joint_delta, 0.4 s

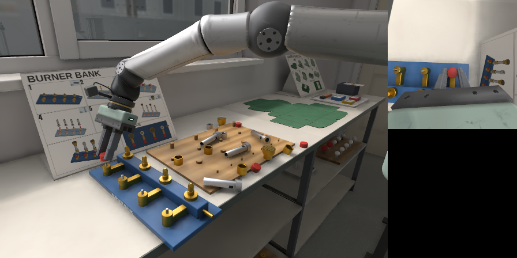R joints 36 79 -22 36 54 66 88, 664 -437 76, 41 24 -88, 51 -86 0, 25. Torso joints 543. Base. Camera 655 156 358, -35 -86 -36, -93 37 1

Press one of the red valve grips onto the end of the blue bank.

R499502500502501495503475 B500500500
